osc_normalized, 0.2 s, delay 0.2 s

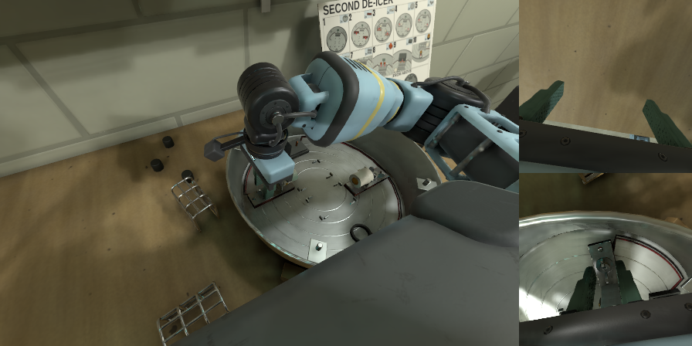R 419 -152 43, 1 0 -100, 100 5 1, 28. L 342 412 149, 0 -1 -100, 0 -100 1, 110. Base. Head -26 52. Camera 193 -33 413, 56 -27 -78, -43 -90 0

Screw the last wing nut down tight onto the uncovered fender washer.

[-0.002, -0.001, 0.002, 0.000, -0.001, 0.672, 0.48, 0.000, 0.000, 0.000, 0.000, 0.000, 0.000, -1.00, 0.000, 0.000, 0.000, 0.000, 0.000]
